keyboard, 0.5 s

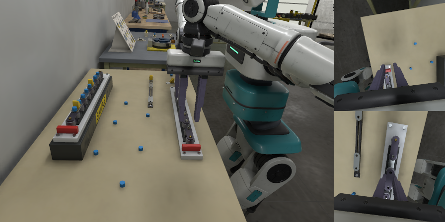R 84 425 983, 1 100 0, 100 -1 6, 22. L 73 292 538, 0 100 0, -100 0 -5, 29. Base. Camera 479, 2 46 89, 100 -5 0

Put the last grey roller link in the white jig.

R> f12 x13
